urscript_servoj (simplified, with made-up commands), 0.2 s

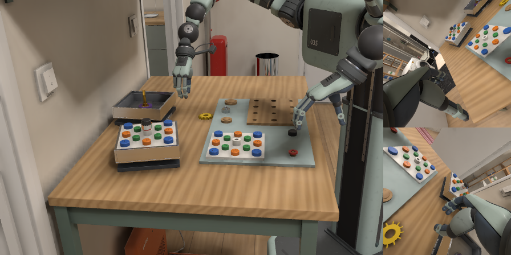R joints 132 45 29 109 17 -11 -74, 510 -201 111, 0 0 -100, 67 74 0, 33, tips 13 16 104, 20 62 106, 5 62 105, -8 34 56. L joints 143 0 -59 124 -68 -7 -49, 415 338 183, 1 0 -100, -90 44 -1, 81, tips 13 10 103, 18 -89 104, 3 -89 105, -11 -90 102. Torso joints 735. Base. Camera 1006 1014 563, -35 -84 -40, -91 41 -5
right: servoj([2.3121, 0.7805, 0.4984, 1.8972, 0.2937, -0.1957, -1.2936])
right: rq_move(150)
right: set_thumb([0.013, 0.016, 0.104])
right: set_index([0.020, 0.062, 0.106])
right: set_middle([0.005, 0.062, 0.105])
right: set_ring([-0.008, 0.034, 0.056])
left: servoj([2.4952, -0.0034, -1.0282, 2.1598, -1.1897, -0.1188, -0.8564])
left: rq_move(0)
left: set_thumb([0.013, 0.010, 0.103])
left: set_index([0.018, -0.089, 0.104])
left: set_middle([0.003, -0.089, 0.105])
left: set_ring([-0.011, -0.090, 0.102])
set_torso([0.735])
set_base([0.000, 0.000, 0.0000])

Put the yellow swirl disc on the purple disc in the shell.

right: servoj([2.3214, 0.8218, 0.4673, 1.9728, 0.2893, -0.1297, -1.3069])
right: rq_move(142)
right: set_thumb([0.013, 0.014, 0.104])
right: set_index([0.020, 0.065, 0.106])
right: set_middle([0.005, 0.064, 0.105])
right: set_ring([-0.008, 0.033, 0.055])
left: servoj([2.4959, -0.0041, -1.0288, 2.1613, -1.1899, -0.1190, -0.8571])
